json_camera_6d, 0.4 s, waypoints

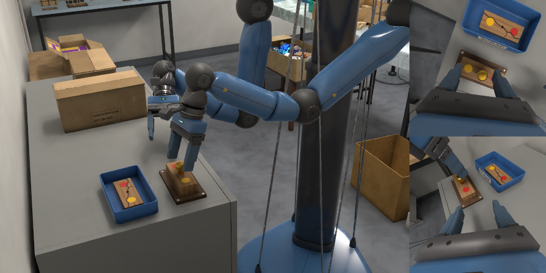R -120 -6 1266, 4 89 -45, -100 5 0, 66. L -64 62 1126, -23 93 29, -55 -37 75, 70. Base. Camera 1574, -4 -88 -47
{"right": {"position": [-0.120, -0.006, 1.266], "rotation": [-0.019, -0.450, -0.893, -0.999, 0.047, -0.003], "gripper": 0.066}, "left": {"position": [-0.064, 0.062, 1.126], "rotation": [-0.799, -0.014, -0.601, -0.554, -0.369, 0.746], "gripper": 0.070}, "base": [0.000, 0.000, 0.000]}

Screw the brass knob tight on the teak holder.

{"right": {"position": [-0.119, -0.007, 1.266], "rotation": [-0.016, -0.450, -0.893, -0.999, 0.050, -0.007], "gripper": 0.066}, "left": {"position": [-0.016, 0.039, 1.102], "rotation": [-0.633, -0.372, -0.679, -0.577, -0.357, 0.734], "gripper": 0.070}, "base": [0.000, 0.000, 0.000]}
